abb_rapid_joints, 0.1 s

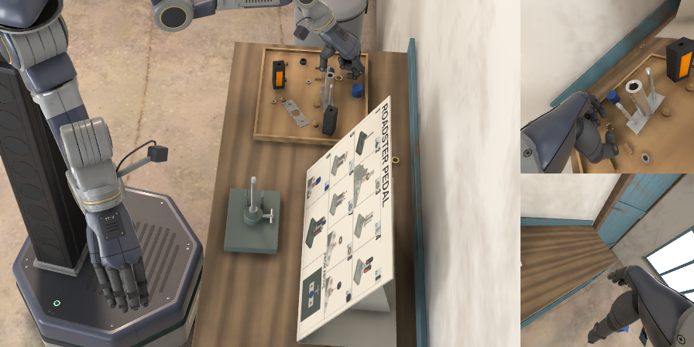R joints 41 34 9 118 -9 -114 -1, 341 -500 312, 0 0 -100, 57 -82 0, 96, tips 15 -12 123, 21 106 124, 4 106 125, -13 107 122, -28 104 102. L joints 14 21 11 66 21 -57 -34, 552 309 17, -1 -10 -99, -100 7 0, 15, tips 17 -25 106, 17 -68 108, 6 -43 74, -10 -40 66, -21 -39 60. Torso joints 670. Base. Camera 715 -1166 1524, -14 60 -79, 97 25 1
T_ROB_R: MoveAbsJ [40.6,33.5,9.3,118.0,-8.8,-113.9,-1.4], vmax, fine, tool0;
T_ROB_R: g_MoveTo 96.0;
T_ROB_R: Set_thumb [15.0,-12.0,123.1];
T_ROB_R: Set_index [21.1,105.6,124.2];
T_ROB_R: Set_middle [4.0,106.2,125.3];
T_ROB_R: Set_ring [-12.5,106.7,121.6];
T_ROB_R: Set_little [-28.1,104.4,102.2];
T_ROB_L: MoveAbsJ [14.4,20.6,10.7,65.9,21.3,-56.9,-34.4], vmax, fine, tool0;
T_ROB_L: g_MoveTo 15.3;
T_ROB_L: Set_thumb [17.3,-25.5,106.2];
T_ROB_L: Set_index [17.3,-68.2,107.7];
T_ROB_L: Set_middle [5.8,-43.3,73.7];
T_ROB_L: Set_ring [-9.9,-40.4,66.0];
T_ROB_L: Set_little [-21.1,-39.1,59.7];
Set_torso [669.8];
Set_base [0.0,0.0,0.0];

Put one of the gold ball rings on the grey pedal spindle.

T_ROB_L: MoveAbsJ [14.5,20.6,10.8,64.3,21.8,-55.4,-35.1], vmax, fine, tool0;
T_ROB_L: g_MoveTo 15.5;
T_ROB_L: Set_thumb [17.2,-25.2,106.1];
T_ROB_L: Set_index [17.3,-68.3,107.6];
T_ROB_L: Set_middle [5.8,-43.3,73.8];
T_ROB_L: Set_ring [-10.0,-40.3,65.3];
T_ROB_L: Set_little [-21.2,-39.1,59.1];
Set_base [0.1,0.0,0.0];
